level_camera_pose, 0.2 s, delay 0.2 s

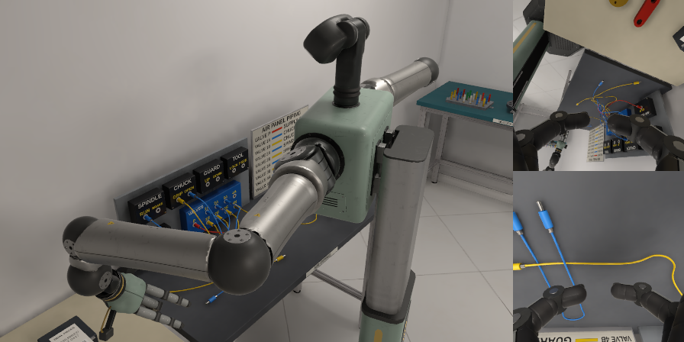R 320 967 1671, -24 97 3, -46 -8 -89, 24, tips 0 -21 129, 23 101 130, 0 20 130, -23 102 129. L -265 749 774, 19 83 52, -94 1 33, 17, tips 0 18 129, 23 -103 129, 0 -16 131, -23 -103 129. Base. Camera 1077, -1 47 88, 100 2 0
R580742668476597503454492411024t500500500i500500500m500500500r500500500 L434687444519583552406501533017t500500500i500500500m500500500r500500500 B500500500

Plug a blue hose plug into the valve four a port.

R599755676479598504458494409024i500501499 Li500501500
